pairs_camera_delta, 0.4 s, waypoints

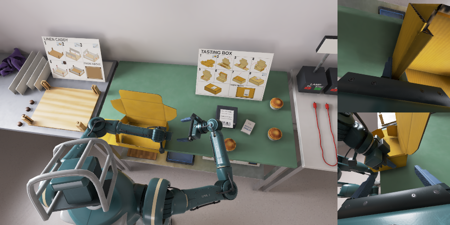R 70 98 1215, -75 16 64, 21 -86 47, 110. L -19 132 1303, 17 9 98, -97 -14 19, 10. Base. Camera 1220, -9 -50 -86

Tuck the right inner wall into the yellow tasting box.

R: position x=+0 y=+0 z=+0 | L: position x=+0 y=+0 z=+1 rotation rx=-0.1 ry=+0.6 rz=+0.2 grip=-6 | base forward=+0 left=-1 turn_left=+0.0
